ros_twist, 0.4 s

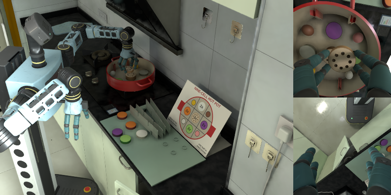R 329 -291 338, 0 0 -100, 0 100 0, 112, tips 19 -66 131, 19 66 131, -19 66 131, -19 -66 131. L 362 458 174, 0 -1 -100, -65 -76 1, 52, tips 19 34 131, 19 -35 131, -19 -34 131, -19 34 131. Base. Camera 784 -1273 1213, -14 80 -58, 98 18 0

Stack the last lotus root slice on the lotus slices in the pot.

right_twist: {linear: {x: 0.000, y: 0.001, z: 0.000}, angular: {x: 0.00, y: 0.00, z: 0.00}}
right_gripper: {position: 0.112}
right_thumb: {thumb_x: 0.000, thumb_y: 0.000, thumb_z: 0.000}
right_index: {index_x: 0.000, index_y: 0.000, index_z: 0.000}
right_middle: {middle_x: 0.000, middle_y: 0.000, middle_z: 0.000}
right_ring: {ring_x: 0.000, ring_y: 0.000, ring_z: 0.000}
left_twist: {linear: {x: 0.002, y: 0.079, z: -0.044}, angular: {x: 0.01, y: 0.01, z: -0.03}}
left_gripper: {position: 0.049}
left_thumb: {thumb_x: 0.000, thumb_y: 0.000, thumb_z: 0.000}
left_index: {index_x: 0.000, index_y: 0.000, index_z: 0.000}
left_middle: {middle_x: 0.000, middle_y: 0.000, middle_z: 0.000}
left_ring: {ring_x: 0.000, ring_y: 0.000, ring_z: 0.000}
cmd_vel: {linear: {x: 0.000, y: 0.000}, angular: {z: 0.000}}
